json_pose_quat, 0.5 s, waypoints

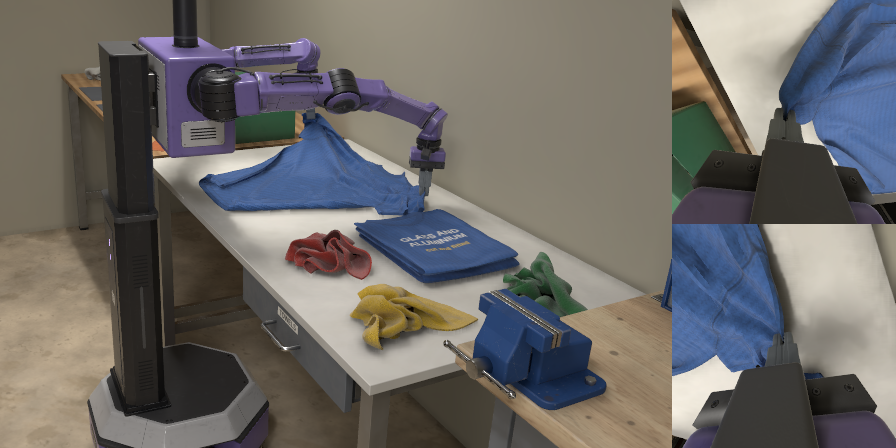R 672 -204 851, -1 0 -100, 91 -42 0, 3. L 559 357 943, 12 0 -99, -40 -92 -5, 4. Base. Camera -436 -1926 1546, 41 84 -37, 91 -42 5
{"right": {"position": [0.672, -0.204, 0.851], "rotation": [0.001, -0.843, -0.537, 0.003], "gripper": 0.003}, "left": {"position": [0.559, 0.357, 0.943], "rotation": [0.013, -0.977, 0.205, -0.060], "gripper": 0.004}, "base": [0.000, 0.000, 0.000]}

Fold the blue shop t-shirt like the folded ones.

{"right": {"gripper": 0.006}, "left": {"position": [0.588, 0.284, 0.972], "rotation": [0.008, -0.995, 0.026, -0.095], "gripper": 0.000}}
